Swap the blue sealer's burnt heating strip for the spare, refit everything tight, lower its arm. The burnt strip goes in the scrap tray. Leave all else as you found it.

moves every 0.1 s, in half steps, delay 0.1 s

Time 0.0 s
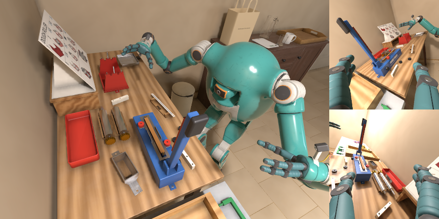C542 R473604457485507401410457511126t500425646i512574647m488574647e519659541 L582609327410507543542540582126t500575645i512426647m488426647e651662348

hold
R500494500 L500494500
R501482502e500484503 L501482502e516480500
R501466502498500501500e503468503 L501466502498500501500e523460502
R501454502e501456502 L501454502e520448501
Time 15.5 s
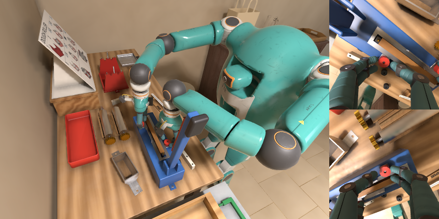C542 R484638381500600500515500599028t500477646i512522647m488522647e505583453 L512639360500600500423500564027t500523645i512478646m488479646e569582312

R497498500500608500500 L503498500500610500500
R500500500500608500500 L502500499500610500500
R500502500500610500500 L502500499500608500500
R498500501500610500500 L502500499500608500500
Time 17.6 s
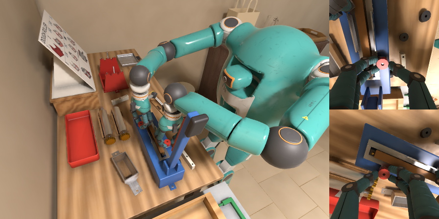C542 R483640382500600500575500434018t500480646i512517647m488515647e507591453 L513641359500600500596500529018t500517646i512479647m488483647e570578311

R502500499500454500500t500521490i500484494m500487494 L500500500500454500500t500480490i500518494m500516494
R502500499500414500500t500521491i500483494m500486495 L500498503500412500500i500518494
R502500499500396500500t500522490i500482493m500485494 L500498503500394500500
R503500497500390500500t500523489i500482493 L500498500500390500500
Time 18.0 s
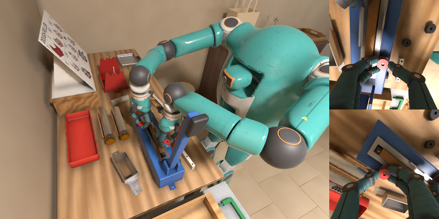C542 R483640382500600500596500472015t500482645i512515646m488514646e506588453 L513641359500600500574500567015t500515645i512481646m488485646e570579311

R503498497500390500500 L500500500500392500500e501516502
R503500497500390500500 L500498500500390500500t500482492i500515495m500513495
R503500497500390500500 L500498500501390502500t500483492i500514495m500512495
R504498499500390500500 L500500500501390502500m500512496
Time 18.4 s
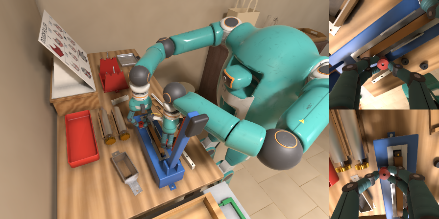C542 R483640382500600500586500552015t500482645i512516646m488514646e505585453 L512641360500600500501500600015t500516645i512481646m488485646e570582311

R504500499500390500500 L499498498500390500500t500481491i500516494m500513495
R504500499500392500500 L499498498500390500500t500479490m500514494
R504498499500390500500e500496500 L499498498500390500500i500517494
R504498499500390500500 L499498498500392500500
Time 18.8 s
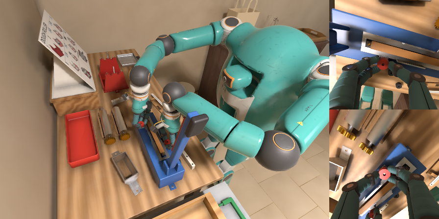C542 R484640382500600500530500595015t500482645i512516646m488514646e505583454 L512641360500600500434500575015t500516645i512482646m488485646e570583312

R506500500502388499500 L500498497500388500500
R506500500502390499500 L500498497501390502500
R506500500499390498500 L500498497501390502500
R504498502499388498500 L502498499500390500500
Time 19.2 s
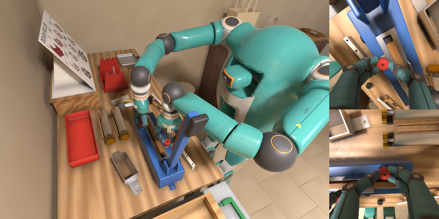C542 R484640382500600500441499581015t500483645i512516647m488514646e504581454 L511641360500600500400500492015t500516645i512482646m488485646e570586313

R504498502500388500500 L502498499500390500500
R504500502502390499500 L503498497501390502500
R504500502502390499500 L503498497501388502500e504522505
R503498503500390497500 L502498499500390500500
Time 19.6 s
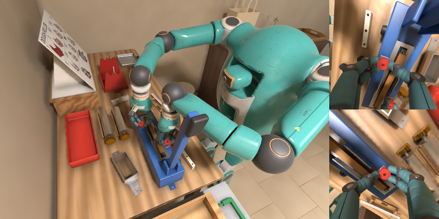C542 R484640382499600500402499521015t500483645i512516647m488514646e504580454 L511641359500600500431500428015t500516645i512482646m488485646e570588313

R501498502499390498500 L502498499500390500500
R501500502500392500500t500522490i500481492m500483493 L503498500501392502500
R501500502500390500500 L503498500501390502500
R501498502502398499500 L503498500500398500500
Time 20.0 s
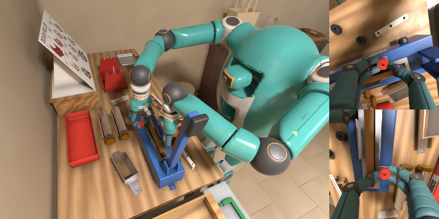C542 R484640382499600500425499434015t500483645i512516647m488515646e504578455 L512641358500600500517500401015t500516645i512482646m488485646e571594315

R501498502502436499500 L503498500500438500500
L501498502500478500500
hold
hold
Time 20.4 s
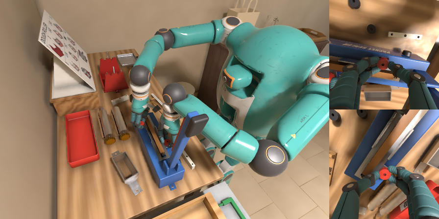C542 R484640382500600500455500410015t500483645i512516647m488515646e504577454 L512641358500600500553500415015t500516645i512482646m488485646e571595315

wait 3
L500496503
hold
hold
R503496500500500500500t500511496i500490497m500491497 L501492502t500489496i500508498m500507498
R503492500t500501500i500499500m500499500 L501488502t500499500i500501500m500501500
R501488502t500499500i500501500m500501500 L500484503t500501500i500499500m500499500
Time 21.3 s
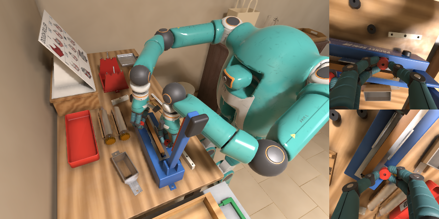C542 R484640382500600500456500410017t500482646i512517647m488515647e504577455 L512640358501600500553500415017t500517645i512481647m488484646e571595315

R501486502500508500500t500498499i500502499m500502499 L500484503498508501500t500502499i500498499m500498499
R503488500500546500500t500497499i500503499m500503499 L501492502498546501500t500503499i500496499m500496499
R503498500500588500500m500503500e500512500 L500502500499586498500t500504500i500498500m500495500
R502502499500606500500t500497500i500503500m500504500 L499502498499604498500t500504501m500496501
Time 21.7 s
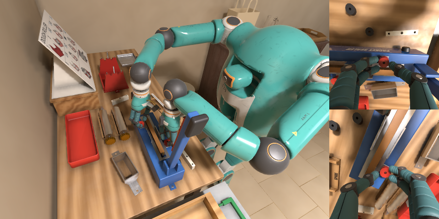C542 R484638382500600500429500430023t500479645i512520646m488519646e504577455 L512638359500600499522500402023t500520645i512478646m488481645e571592315

R500502500500610500500i500502500m500503500 L497500500499608498500m500497501
R500498500500608500500 L498500501500608500500
R502498499500608500500 L500500503500608500500t500501500
R500500497500610500500 L500500503499608498500
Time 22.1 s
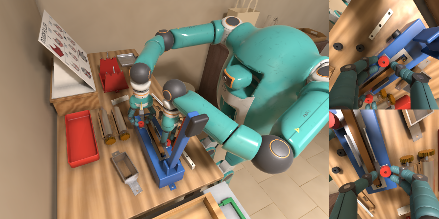C542 R484638382500600500400500495027t500477645i512522647m488521646e504578455 L511638359499600500452500412026t500522646i512478646m488479646e570589313

R500500497501608502500 L498500501499608498500
R499500498501608502500 L498500501499608498500
R500500497498610501500 L501500502499610498500
R502500499498608501500 L503498503500608500500
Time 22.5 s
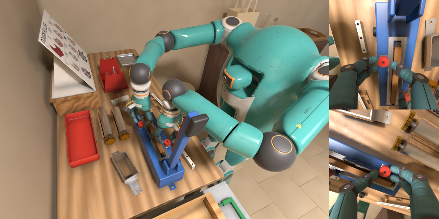C542 R484638382500600500436500577027t500477645i512522647m488521646e504580454 L511638360500600500401500486027t500523646i512478646m488479646e569585313

R500500500500608500500 L503500503500608500500
R499500498500610500500e503514497 L501500502500610500500
R499500498500608500500 L503500500499610498500
R499500498500608500500 L503498500499608498500
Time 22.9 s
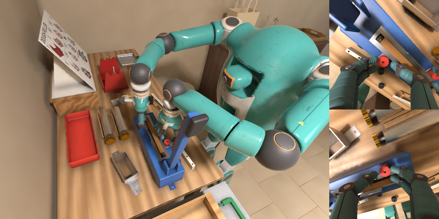C542 R484638381500600500513500599027t500477645i512522647m488521646e505582454 L512638360500600500422500563027t500523646i512479646m488479646e569582312

R497498500500608500500 L503498500500608500500
R499500498500610500500 L503500500500610500500e503498497
R499500498501610502500 L502500499499608498500
R498500501501610502500 L502500499499608498500
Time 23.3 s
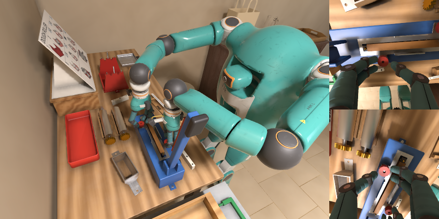C542 R484638381500600500575500566027t500477645i512522647m488521646e505583453 L512638360500600500483500598027t500523646i512479646m488479646e570581312

R498500501500608500500 L502500499500608500500
R498500501500608500500 L502500499500610500500
R498500501500608500500e504518499 L500500497500608500500
R498500501500610500500 L500500497499608498500
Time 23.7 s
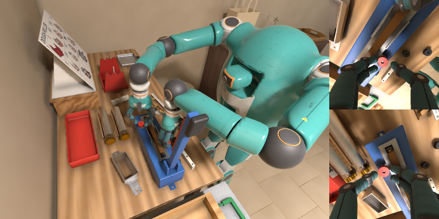C542 R484638382500600500599500490027t500477645i512522647m488521646e506585453 L513638360500600500560500580027t500523646i512479646m488479646e570579311

R498500501500608500500 L500500497499608498500
R501498502498608501500 L500500497500610500500
R501500502501610502500 L500500497500610500500
R501500502500608500500 L499500498499608498500
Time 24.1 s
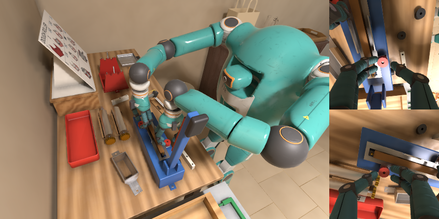C542 R484638382500600500552500414027t500477645i512522647m488521646e507589452 L513638359500600500600500500027t500523646i512479646m488479646e570577310

R501500502500600500500 L497500497499600498500
R501500502500564500500 L499500498500564500500
R500500500500522500500 L500498500500522500500
L500500500
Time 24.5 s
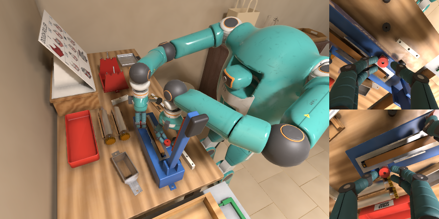C542 R484638382500600500506500400027t500477645i512522647m488521646e507591452 L512638359500600500588500453027t500523646i512479646m488479646e570576311

R500500500500500500500
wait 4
L500502500
hold
hold
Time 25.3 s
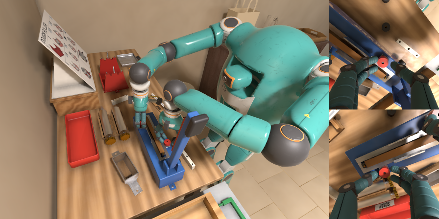C542 R484638382500600500506500400027t500477645i512522647m488521646e507591452 L512638359500600500588500453027t500523646i512479646m488479646e570576311

hold
R499508498t500504500i500495500m500496500 L499508498t500495500i500505500m500504500
R499516498 L499516498500502500500
Ri500495500m500496500 Lt500495500i500505500m500504500
R500504500t500499500i500495500m500496500 L502504499t500495500i500499500m500501500
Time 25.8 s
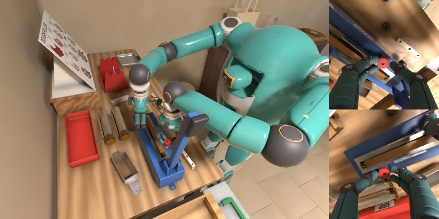C542 R484640382500600500506500400021t500480645i512518647m488518646e507592452 L512640359500600500588500453020t500519646i512481647m488482646e569577311

Ri500495500m500496500 Lt500495498i500503499m500502499
Rt500501500i500499500m500501500 Lt500488495i500511496m500509497
Rt500510497i500495498m500495498 Lt500481490i500518493m500516494
R500500500500492500500t500519493i500489495m500489496 L500502500500492500500t500480490i500519493m500517494
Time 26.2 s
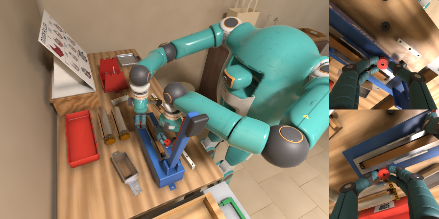C542 R484640382500600500506500400020t500479645i512516647m488517646e508592452 L512640359500600500588500453017t500516645i512482646m488483646e570577311

R500500500500454500500t500523490i500484493m500484494 L500500500500454500500
R499500498500414500500t500521491 L501500502500414500500t500481491
R499498498500396500500t500521491i500484494m500484494 L501500502500396500500
R500498497500392500500 L501500502501392502500
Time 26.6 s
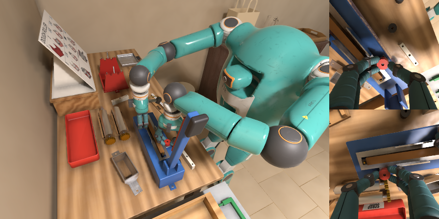C542 R483640382500600500547500412017t500482645i512515646m488516646e507590453 L513641359500600500600500494015t500516644i512483646m488484645e570578311

R499500496500390500500 L501500502501390502500
R499500496500392500500e499492498 L500500500500392500500
R502498496500392500500 L500500500500392500500
R502500496500390500500 L500500500501390502500
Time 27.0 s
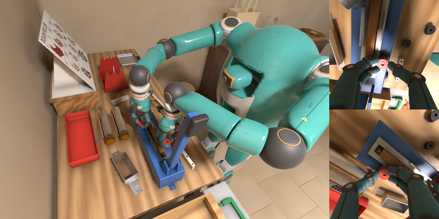C542 R483640382500600500597500474017t500482645i512515646m488516646e506587453 L513640359500600500573500569015t500516644i512483646m488484645e570580311

R502500496500392500500 L500500500501392502500
R503498495500390500500 L500500500500390500500
R505498496499392498500 L500500500502392499500
R505500496499392498500 L499500498501392502500e501518504
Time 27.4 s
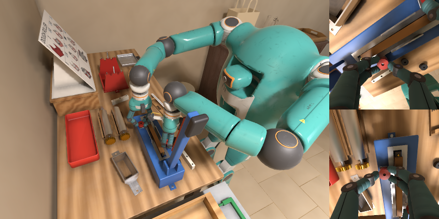C542 R483640382500600500585500553017t500482645i512515646m488516646e505584453 L512640360500600500499500600015t500516644i512483646m488484645e570581312

R505500496500390500500 L499500498501390502500
R506498498500390500500 L500500500500390500500
R506500498500390500500 L499500498500392500500
R506500498500390500500 L499500498501392502500
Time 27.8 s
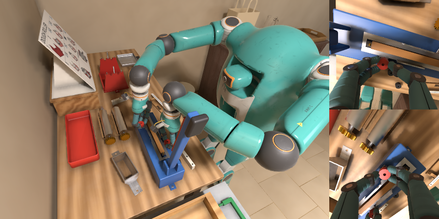C542 R483640382500600500529500596017t500482645i512515647m488516646e505582453 L512640360500600500433500575015t500516645i512483646m488485645e570584313

R506498500499392498500 L500500497501392502500
R506500500500392497500 L500500497501392502500t500486494i500513495m500510496
R506500500502390499500 L500500497500390500500t500484493
R506500500500390500500i500483493e498500501 L500500497500390500500t500482492i500515494m500512495
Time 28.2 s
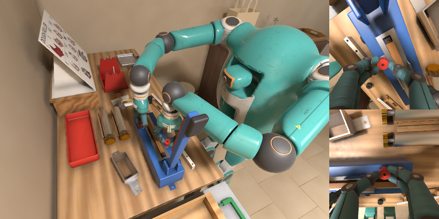C542 R484640382500600500450500587017t500482645i512515647m488516646e504580454 L511640359500600500400500503015t500516645i512483646m488485645e570587313

R504500502500390500500 L500500497501392502500t500484493i500513495m500511496
R504500502502392499500 L502500499501392502500t500485494i500512496m500510497
R503500503502392499500 L502500499501392502500t500486495m500509497
R503500503500390497500 L502500499500392500500
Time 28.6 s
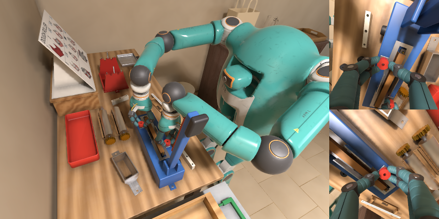C542 R484640382499600500403499522016t500482645i512515647m488516646e504579454 L511640359500600500430500429015t500517645i512483646m488485645e570590314

R501500502500392497500 L502500499500392500500t500484493i500513495m500511496e500502500
R501500502500390500500 L502500499501390502500
R500500503500390500500 L502500499501392502500
R498498501502398499500 L502500499500400500500
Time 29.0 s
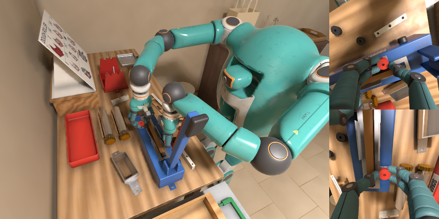C542 R484640382500600500418500443016t500482645i512515647m488516646e504578454 L512640359500600500504500400015t500517645i512483646m488484646e571592314

R498500501502436499500 L502500499500436500500
L500500500500478500500
hold
hold
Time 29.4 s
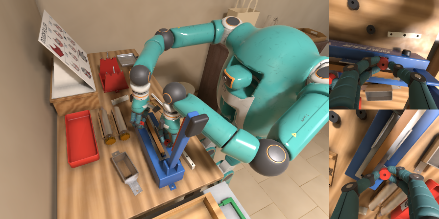C542 R484640382500600500454500411016t500482645i512515646m488516646e504577454 L512640358500600500550500414015t500516645i512483646m488484646e571594315

R500500500500500500500
R500498500t500515494i500487495m500487495 L500498500t500488495i500510496m500508497
R500494500t500505498i500496498m500495498 L500496500t500496499i500504499m500503499
R500490500t500499500i500501500m500501500 L500492500t500501500i500499500m500499500
R500488500t500498500i500502500m500502500 L500488500t500502500i500498500m500498500
R501486502500508500500t500497500i500503500m500503500 L500486500500506500500t500503500i500497500m500497500
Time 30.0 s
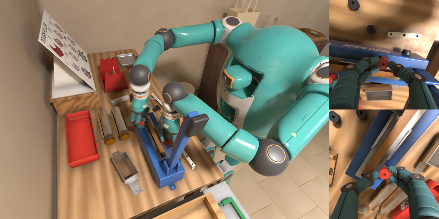C542 R484638382500600500454500411020t500480645i512517647m488518647e504576454 L512639358500600500550500414019t500519645i512481647m488483646e571593315

R501494502500544500500m500503500 L500494500500544500500
R502500499500582500500i500504500m500503500 L500502500500584500500t500503500m500497500
R502502499500600500500 L497500500500602500500i500499500
R502500499500602500500 L497500503499604498500t500502500i500499500m500498501
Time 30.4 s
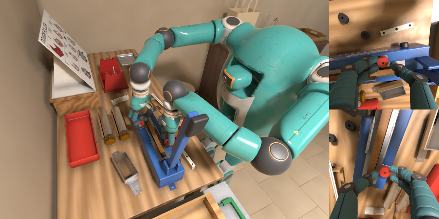C542 R484638382500600500422500438025t500478645i512520647m488521647e504576454 L512638358500600500510500401024t500521645i512479647m488480646e571591314

R502500499500602500500m500501500 L497500503499604498500
R502500499500604500500t500499500i500501500e503512500 L500500503500606500500
R502502499500604500500 L501500502500606500500
R502502499500604500500 L500500503500606500500
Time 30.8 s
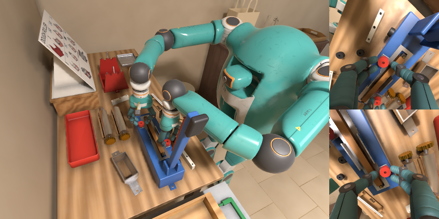C542 R484638382501600500402501521027t500477645i512522647m488522647e504578454 L511638359500600500429500430027t500523645i512478647m488478647e570587313

R499500498501604502500 L500500503499606498500
R499500498501602502500 L500500503499606498500
R502500499498602501500 L501500502500606500500
R502500499498604501500 L503500500500604500500
